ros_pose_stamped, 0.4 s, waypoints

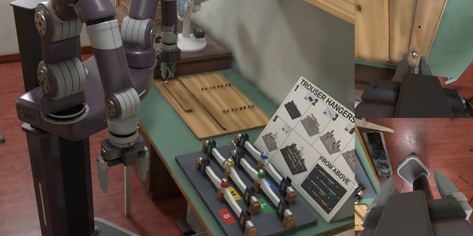R 309 -277 212, 0 0 -100, -52 -85 0, 94. L -10 557 67, 1 0 -100, -63 -78 0, 28. Base. Camera 780 -980 931, -36 76 -53, 89 46 6
right_pose: {position: {x: 0.3094, y: -0.2773, z: 0.2118}, orientation: {x: -0.962, y: 0.271, z: 0.002, w: 0.000}}
right_gripper: {position: 0.0940}
left_pose: {position: {x: -0.0097, y: 0.5567, z: 0.0666}, orientation: {x: 0.943, y: -0.332, z: 0.003, w: 0.001}}
left_gripper: {position: 0.0282}
base: {forward: 0.0000, left: 0.0000, turn_left: 0.000}

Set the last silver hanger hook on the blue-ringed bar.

right_pose: {position: {x: 0.3094, y: -0.2773, z: 0.2118}, orientation: {x: -0.962, y: 0.271, z: 0.002, w: 0.001}}
left_pose: {position: {x: -0.0097, y: 0.5575, z: 0.0666}, orientation: {x: 0.943, y: -0.332, z: 0.003, w: 0.001}}
left_gripper: {position: 0.0002}
base: {forward: -0.0002, left: 0.0001, turn_left: 0.000}
